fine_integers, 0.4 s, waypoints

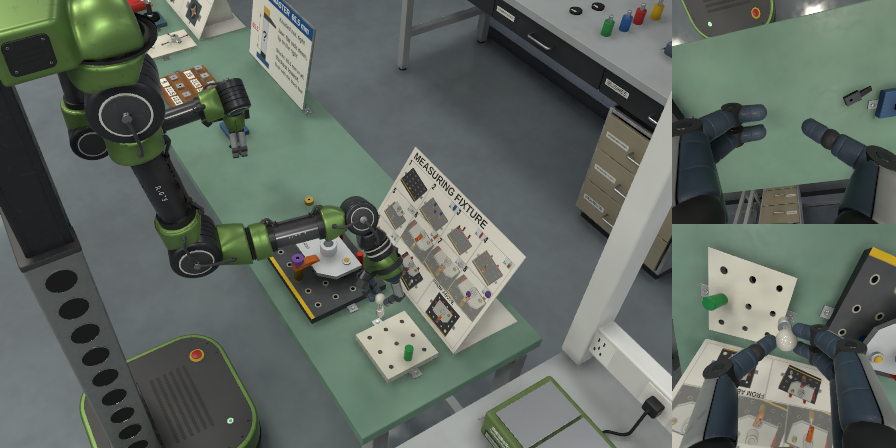R 496 -384 124, 0 0 -100, -38 92 0, 16, tips 0 -16 145, 12 17 146, -12 17 147. L 422 233 150, 1 1 -100, 27 96 1, 34, tips 0 26 129, 12 -25 131, -12 -25 130. Base. Camera -77 -1159 1367, 35 60 -72, 86 -50 0
49628,-38390,12410,-6131,30793,-43,1572,0,-1592,14486,1151,1724,14645,-1151,1656,14661,42216,23347,14973,4296,31062,132,3406,0,2630,12932,1151,-2479,13087,-1152,-2493,13045,0,0,0

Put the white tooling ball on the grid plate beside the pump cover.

41684,-28426,11395,-6140,30818,30,105,0,-410,14029,1151,804,14308,-1152,585,14292,42239,23353,14971,4324,31048,130,3420,0,2635,12926,1152,-2470,13096,-1151,-2416,13035,-1,14,1
